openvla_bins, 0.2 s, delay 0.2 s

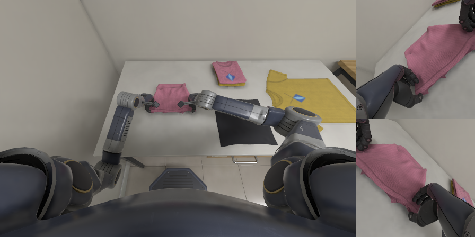R 83 -64 712, 0 50 87, -18 -85 49, 28, tips 15 25 125, 21 68 125, 4 68 125, -12 69 122, -28 71 109. L -165 -63 712, 0 50 87, -17 85 -49, 28, tips 15 -25 125, 21 -68 125, 4 -68 126, -12 -69 122, -27 -71 109. Base. Head 0 60. Camera 1409, 0 -50 -87

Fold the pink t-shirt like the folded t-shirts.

128 128 128 128 128 129 75 128 128 128 128 129 128 128 128 128 128 128 128 128 128 128 128 128 128 128 128 128 76 128 128 128 128 128 128 128 128 128 128 128 128 128 128 128 128 128 128 128 128
